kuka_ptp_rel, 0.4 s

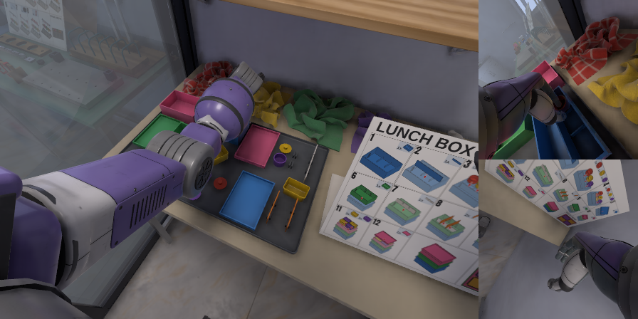R joints -12 147 23 132 114 -79 71, 261 -272 281, -79 -26 -55, 60 -48 -64, 46, tips 15 16 124, 21 78 125, 4 78 125, -12 79 122. L joints 67 3 -1 45 -34 -83 81, 617 317 34, 1 1 -100, -18 -98 -1, 5, tips 15 -32 125, 15 -61 125, 7 -43 73, -10 -40 66. Torso joints 468. Base. Head 24 54. Camera 136 30 566, 54 24 -81, 41 -91 0

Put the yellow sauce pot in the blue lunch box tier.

R: GRIP(46.1)
L: PTP_REL {A1 -1.33, A2 0.36, A3 0.37, A4 7.16, A5 0.36, A6 -4.59, A7 -3.63}
L: GRIP(5.0)
L: SET_middle({middle_x -1.0, middle_y -0.9, middle_z 0.6})
